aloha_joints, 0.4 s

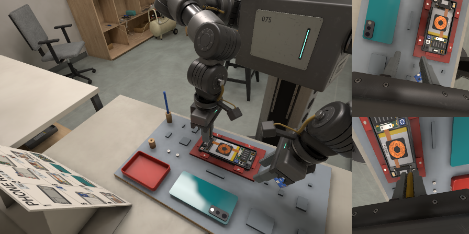R joints 113 -5 -111 82 -70 26 71, 523 15 91, -1 0 -100, 96 29 -1, 14. L joints 103 47 -98 112 -60 12 -94, 526 197 101, 13 -45 -88, -96 -27 0, 42. Torso joints 629. Camera 849 308 552, -45 -61 -65, -74 66 -10
[1.800, 0.817, -1.705, 1.951, -1.050, 0.216, -1.649, 0.38, 1.965, -0.087, -1.941, 1.437, -1.222, 0.448, 1.232, 0.12, 0.629]

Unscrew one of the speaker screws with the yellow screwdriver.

[1.802, 0.817, -1.705, 1.951, -1.051, 0.218, -1.648, 0.38, 1.958, -0.080, -1.925, 1.432, -1.237, 0.437, 2.253, 0.00, 0.628]
